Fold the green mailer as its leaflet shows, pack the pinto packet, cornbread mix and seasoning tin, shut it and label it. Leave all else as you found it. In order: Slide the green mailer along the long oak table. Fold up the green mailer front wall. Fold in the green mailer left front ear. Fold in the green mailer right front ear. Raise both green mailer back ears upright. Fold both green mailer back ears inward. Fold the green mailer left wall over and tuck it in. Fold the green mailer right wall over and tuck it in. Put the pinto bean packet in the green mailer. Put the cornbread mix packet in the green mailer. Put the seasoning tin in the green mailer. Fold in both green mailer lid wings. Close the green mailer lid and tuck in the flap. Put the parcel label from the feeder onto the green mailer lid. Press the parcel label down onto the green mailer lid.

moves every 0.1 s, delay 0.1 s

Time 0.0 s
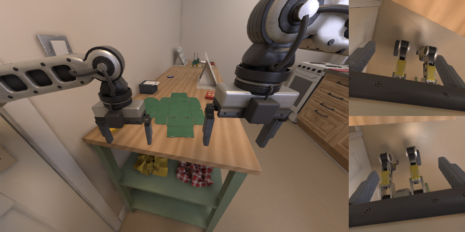C533 R533549295500600500600500495110e602506277 L466565312500600500600500495110e399521289 E502533

hold
R500498500 L500498500
R500493500e500493500 L500493500e500493500
R500485500e500485500 L500485500e500485500
R500479500e500480500 L500479500e500480500
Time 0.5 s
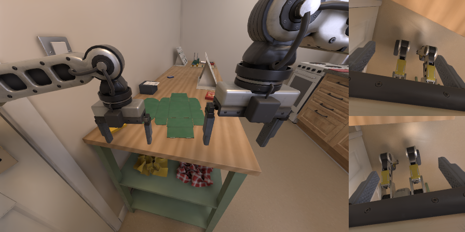C533 R533549295500600500600500495110e602506277 L466564312500600500600500495110e399521289 E502533

R500475500e499478500 L500475500e501478500
R500476500e499478500 L500476500e501478500
R500479500e500479500 L500479500e500479500
R500480500e500479500 L500479500e500479500
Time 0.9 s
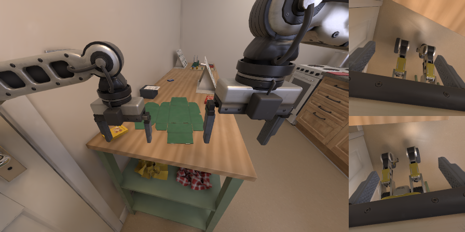C533 R533547295500600500600500495110e601505277 L466563312500600500600500495110e399520289 E502533

R500480500e500480500 L500480500e500479500
R500481500e500481500 L500481500e500480500
R500481500e500481500 L500481500e500481500
R500481500e500481500 L500481500e500481500
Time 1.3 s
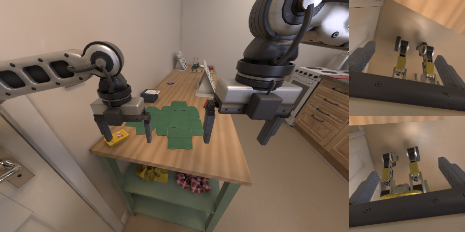C533 R533547295500600500600500495110e601506277 L466563312500600500600500495110e399521289 E502533

R500482500e500481500 L500482500e500482500
R500483500e500481500 L500483500e500482500
R500486500e501483501 L500486500e499483500
R500492500e501489501 L500492500e499489500
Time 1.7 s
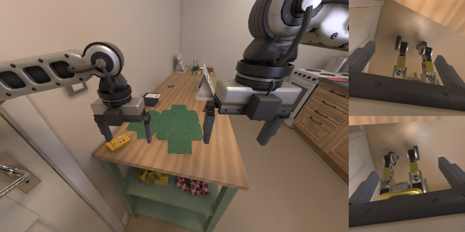C533 R533548295500600500600500495110e601506277 L466564312500600500600500495110e399521289 E502533

hold
hold
hold
hold
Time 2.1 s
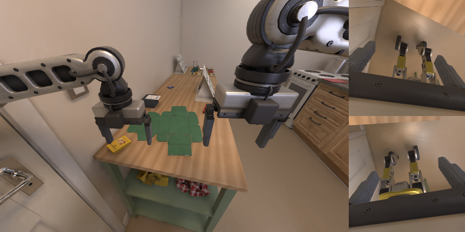C533 R533549295500600500600500495110e602506277 L466565312500600500600500495110e399521289 E502533

R501500501500500500496 L501500501500500500489
R505506506502500500500 L504503504
R509513513504500500492 L507507508500500500475
R514520519505500500500 L511510512
R517524524506500500494 L514513516500500500477
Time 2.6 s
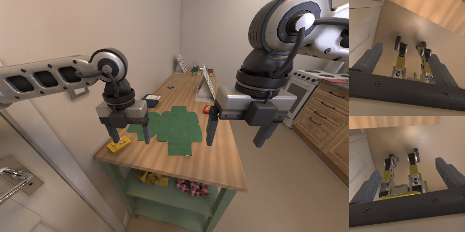C533 R535553299500600504600500495101e605510276 L469567315500600500600500495078e402522292 E502533

R518525525507500499500 L516514518
R519525525507500499494 L517515519500500500478
R519525525507500500500 L516515518
R518525526508500500494e511512492 L516515518500500500479
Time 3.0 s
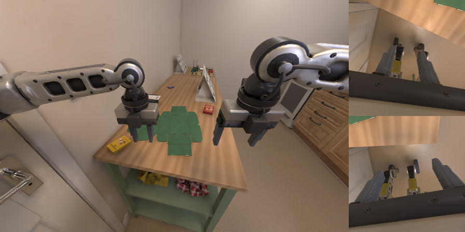C533 R544564310501599514600500495089e610518273 L476573322500600500600500495032e410525297 E502533

R518525526508500499500 L516514518
R518524525507500499496 L515513517500500499489
R515521520506500500500 L512511514
R511515515505500500500 L509508510
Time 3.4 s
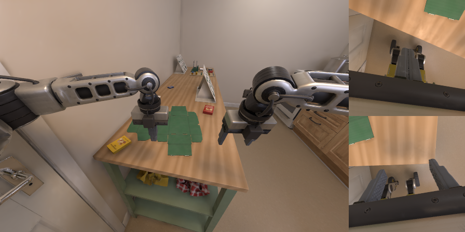C533 R552576321501597524600500495079e614523271 L482580330500600499600500495000e417528301 E502533

R506507508 L505504505
hold
hold
hold
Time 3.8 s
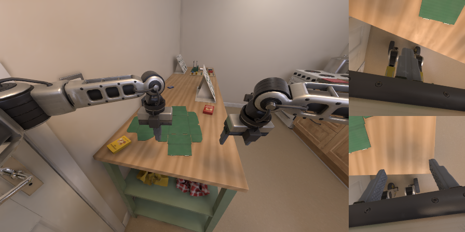C533 R554579324502596527600500495079e614524270 L484581332500600500600500495000e419529301 E502533

R500500500
hold
B500500497
B500500492
B500500486
B500500480
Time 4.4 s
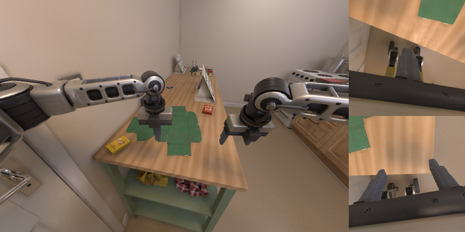C533 R554579324502596527600500495079e615524269 L484581332500600500600500495000e420529302 E502533

B500500474
B500500469
L501500500 B500500464
B500500458
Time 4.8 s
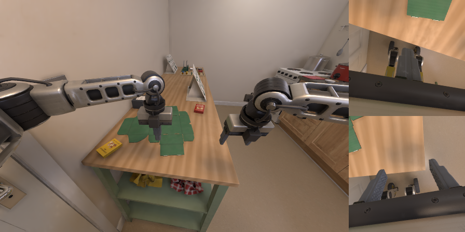C533 R554579324501596527600500495079e615524268 L484581332500600500600500495000e420529302 E502533

R501500500 B500500453
B500500449
B500500444
B500500440
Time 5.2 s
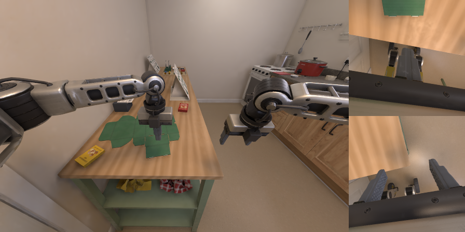C533 R554579324501596528600500495079e614524270 L484581332500600500600500495000e419529301 E502533

B500500436
B500500432
L501500500 B500500429
B500500426
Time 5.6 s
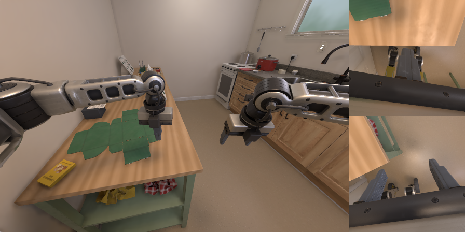C533 R554579324501596528600500495079e616524267 L484581332500600500600500495000e422529303 E502533

B500500424
B500500422
R500500499 B500500420
B500500418
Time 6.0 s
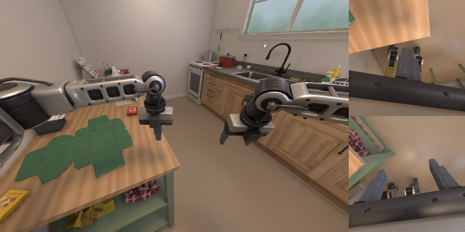C533 R554579324501596528600500495079e614524270 L485581332500600500600500495000e419529301 E502533

B500500417
B500500416
B500500416
B500500417
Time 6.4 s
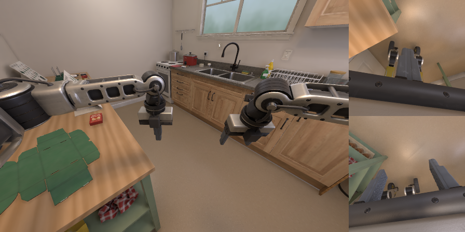C533 R554579323501596528600500495079e616524266 L485581332500600500600500495000e422529304 E502533

B500500417
B500500418
B500500419
B500500421
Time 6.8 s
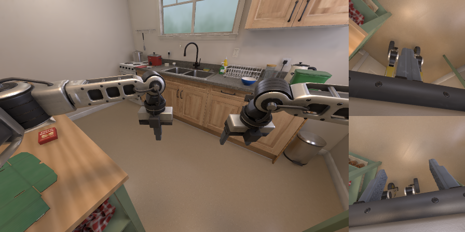C533 R554579323501596528600500495079e616524266 L485581332500600500600500495000e422529304 E502533

B500500424
B500500427
B500500429
B500500432
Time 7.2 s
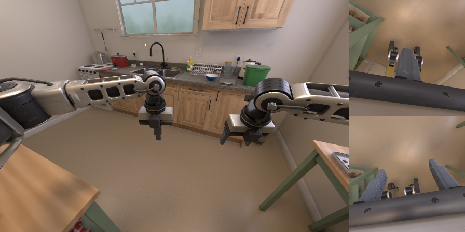C533 R554579323501596528600500495079e616524267 L485581332500600500600500495000e422529303 E502533

B500500436
B500500440
B500500444
B500500448
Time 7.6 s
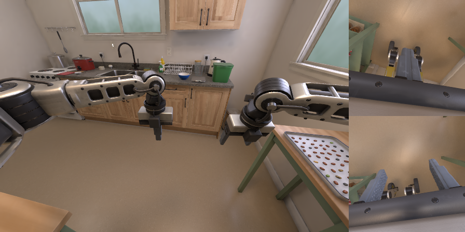C533 R554579323501596528600500495079e616524267 L485581332500600500600500495000e421529303 E502533

L499500500 B500500453
B500500458
B500500464
R499500501 B500500469
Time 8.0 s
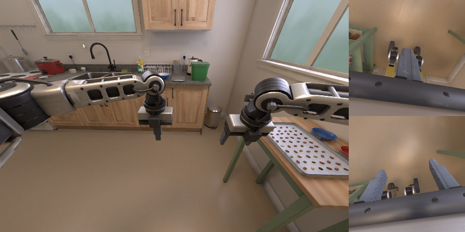C533 R554579323501596528600500495079e615524268 L484581332500600500600500495000e420529302 E502533

B500500474
B500500480
B500500486
L499500500 B500500491
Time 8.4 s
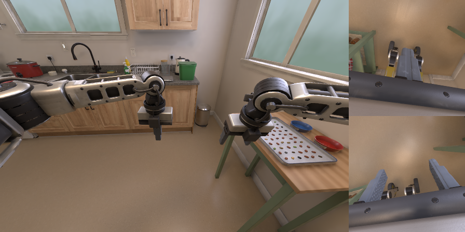C533 R554579324501596528600500495079e614524270 L484581332500600500600500495000e419529302 E502533

hold
B503500503
B507500508
R499500501 B512500513
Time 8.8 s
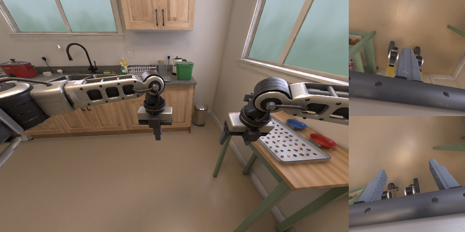C533 R554579324501596528600500495079e614524271 L484581332500600500600500495000e419529302 E502533

B516500518
B521500523
L499500500 B525501528
B529501533
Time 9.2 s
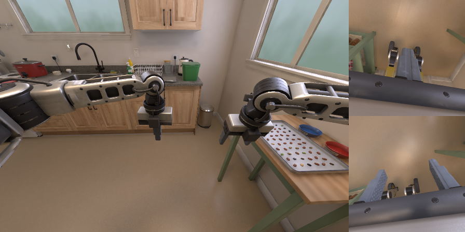C533 R554578324501596528600500495079e613524274 L484581332500600500600500495000e418529302 E502533

R499500501 B533501538
B538502542
B542502546
L499501501 B545502550
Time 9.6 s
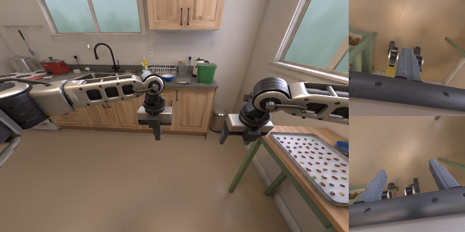C533 R554578324501596528600500495079e613524275 L484581332500600500600500495000e417529302 E502533

B548502554
B552503558
B555503562
R499501501500499500500 B558504565
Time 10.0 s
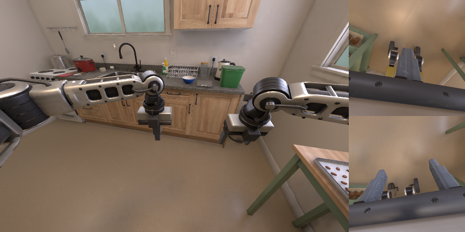C533 R554578324501596528600500495079e613524277 L484581332500600500600500495000e416529302 E502533

L499500500 B560504568
B563504571
B565504573
B567505575
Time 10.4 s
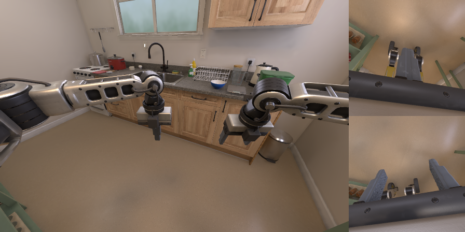C533 R554579324501596528600500496079e612524278 L484581332500600500600500495000e416529302 E502533

B569505578
B571505579
B572505580
B572506581
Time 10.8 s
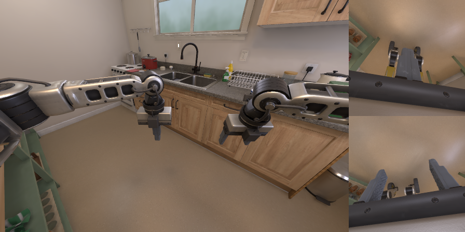C533 R554579324501596527600500496079e612524278 L484581332500600500600500495000e416529302 E502533

R499499500 B573506582
L499500499500499500500 B573506583
B573505583
B573505582
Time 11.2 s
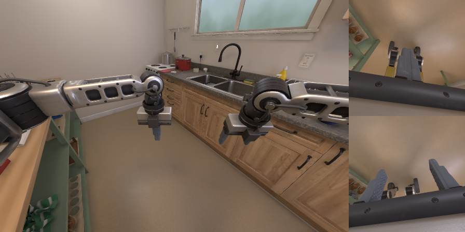C533 R553579324501596527600500496079e612524278 L484581332500600500600500496000e416529302 E502533

B573506581
B572506581
B570505580
B569505578
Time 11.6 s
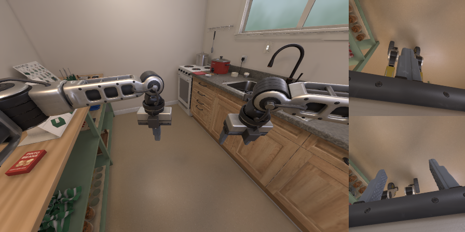C533 R553579324501596527600500496079e614524270 L484581332500600500600500496000e418529301 E502533

B568505576
B566504574
B563504571
B561504568
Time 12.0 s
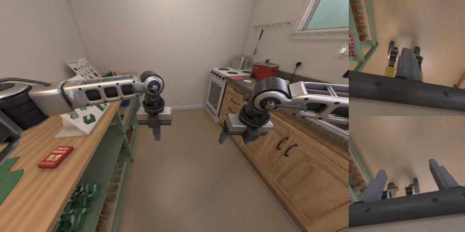C533 R553579324501596527600500496079e612524277 L484581332500600500600500496000e416529302 E502533

B558504566
B555503563
L500500500 B553503559
B550502555
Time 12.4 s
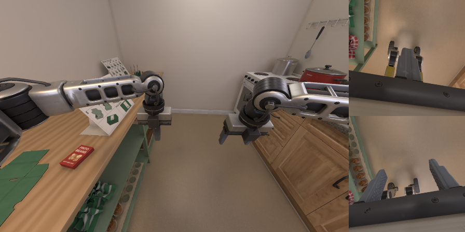C533 R554579324501596527600500496079e613524276 L484581332500600500600500496000e417529302 E502533

B546502551
B542502547
B538502543
B534501539
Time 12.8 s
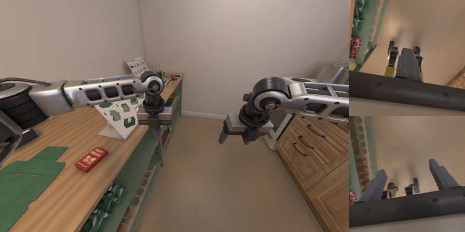C533 R554579324501596527600500496079e613524274 L484581332500600500600500496000e417529302 E502533

R501500499 B530501534
B526500529
B521500524
B517500519
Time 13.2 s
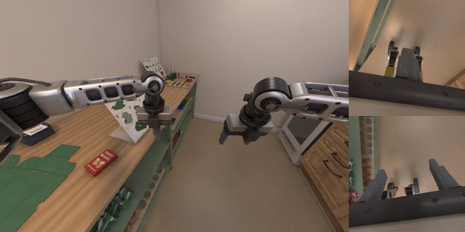C533 R554579324501596527600500496079e614524272 L484581332500600500600500496000e418529301 E502533

L501499499 B513500514
R500500499500501500500 L501500500500501500500 B508500509
L501500500 B503500504
B501500504
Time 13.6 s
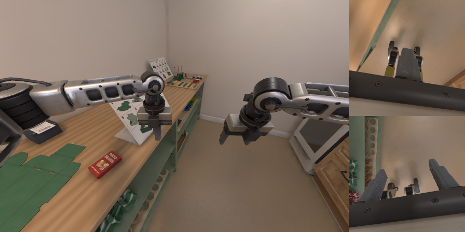C533 R554579324501596527600500495079e614524270 L484581332500600500600500495000e419529301 E502533

B500500509
R500500501 B500500516
B500500524
B500500531
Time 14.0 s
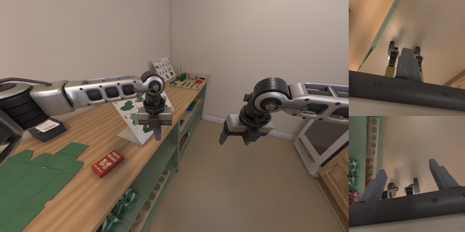C533 R554579324501596527600500495079e613524272 L484581332500600500600500495000e418529300 E502533

L499500500 B500500538
R499500500 B500500544
B500500551
B500500556
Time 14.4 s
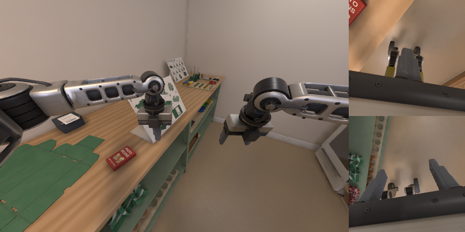C533 R554579324501596527600500495079e613524273 L484581332500600500600500495000e417529299 E502533

B500500561
R500500500500499500500 L499500500 B500500566
B500500570
R499499501 B500500574
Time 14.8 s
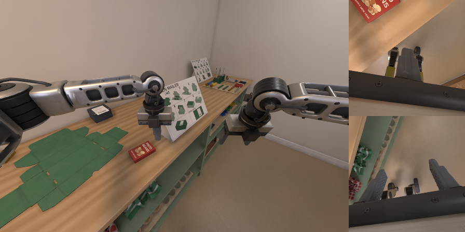C533 R554579324501596527600500496079e612524274 L484581332500600500600500495000e416529299 E502533

B500500577
B500500579
B500500580
B500500581
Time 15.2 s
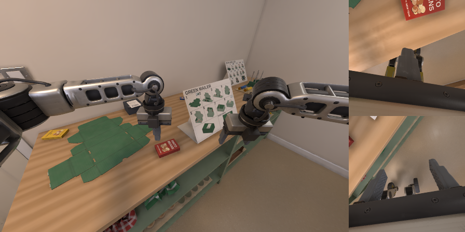C533 R553578324501596527600500496079e614524271 L484581332500600500600500495000e418529301 E502533

B500500582
B500500582
B500500580
B500500578
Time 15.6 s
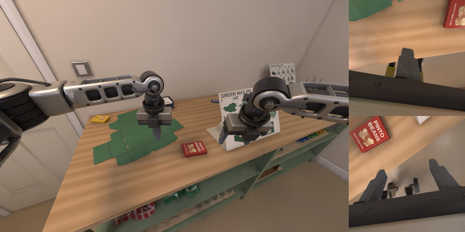C533 R553578324501596527600500496079e612524274 L484581332500600500600500495000e416529298 E502533

B500500576
B500500573
B500500569
B500500565
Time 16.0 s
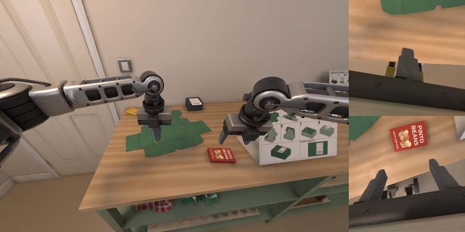C533 R553578324501596527600500496079e614524271 L484581332500600500600500495000e418529301 E502533

B500500560
B500500555
R501500499 B500500549
B500500542
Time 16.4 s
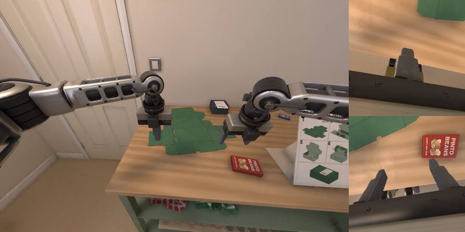C533 R553578324501596527600500496079e613524273 L484581332500600500600500495000e417529300 E502533

L501500500 B500500536
B500500529
B500500522
B500500515
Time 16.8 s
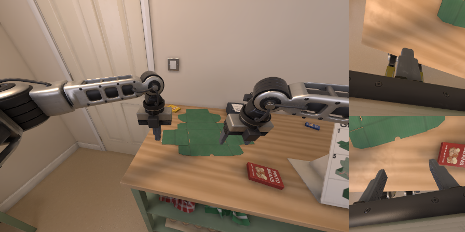C533 R554578324501596527600500496079e614524271 L484581332500600500600500495000e418529300 E502533

R501500500 L501500500 B500500507
R501500500500501500500
hold
hold
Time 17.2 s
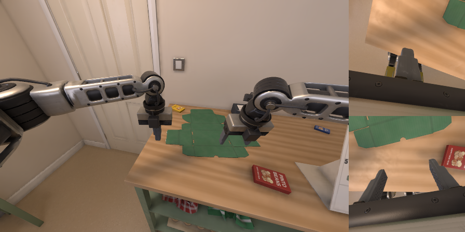C533 R554578324502596527600500495079e614524270 L484581332500600500600500495000e419529301 E502533

hold
R502506510501500500500
R504513521502500500500
R506520532503500500500
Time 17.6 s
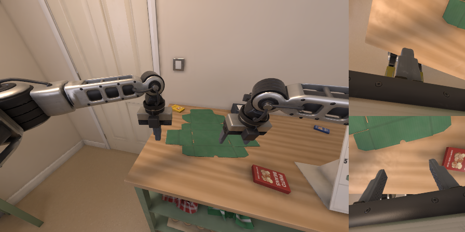C533 R555581328502596529600500495079e613526272 L484581332500600500600500495000e419529301 E502533

R508525541504500500500
R509528545505500500500
R509529547506500500500
R509529548506500500500
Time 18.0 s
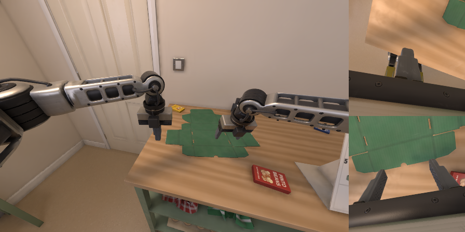C533 R559595350502593536600500495079e608532278 L484581332500600500600500495000e419529301 E502533

R509529548505500500500
R510530548505500500500
R510529548506500500500
R509528546506500500500
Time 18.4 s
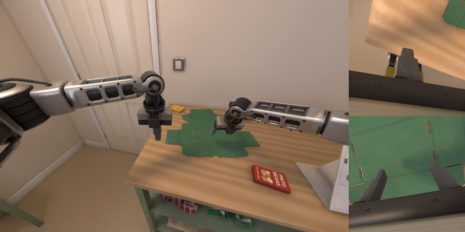C533 R563606369502591542600500495079e599540286 L484581332500600500600500495000e419529301 E502533

R508526543505500500500
R505524533504500500500
R503521522
R501518512
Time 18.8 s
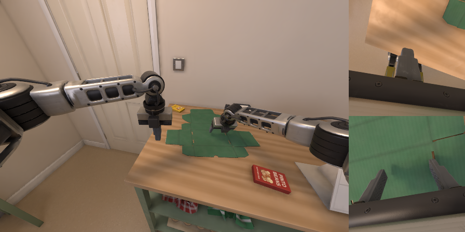C533 R566617383502589546600500495079e587548292 L484581332500600500600500495000e419529301 E502533

R500514505501500500500
R500508501
R500504499
R495504492498500500500
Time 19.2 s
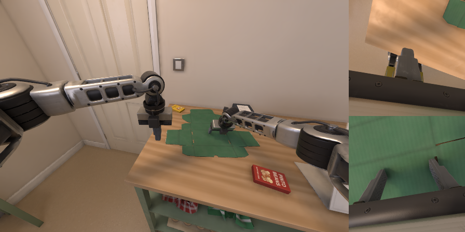C533 R566620385502588547600500495079e585550293 L484581332500600500600500495000e419529301 E502533

R490504484496500500500
R485504479495499500500
R483504479495500500500
R481504480495500500500e502494500
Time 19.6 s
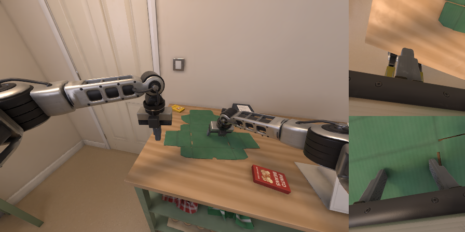C533 R559620377502591542600500495079e588548292 L484581332500600500600500495000e419529301 E502533

R480504481495499500500
R479504482495500500500
R478504482495500500500
R477504483495499500500
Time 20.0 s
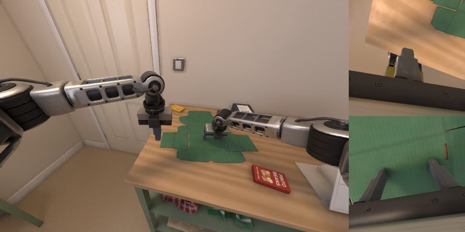C533 R551620370502593537600500495079e588546292 L484581332500600500600500495000e419529301 E502533

R477504484496499500500
R477504484496500500500
R478504485495500500500
R478504485495500500500
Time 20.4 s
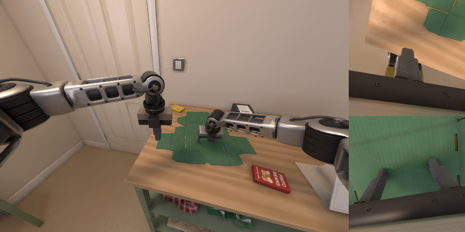C533 R541620364502595532600500495078e585546294 L484581332500600500600500495000e419529301 E502533

R480504486496500500500
R487504491
hold
R498504498
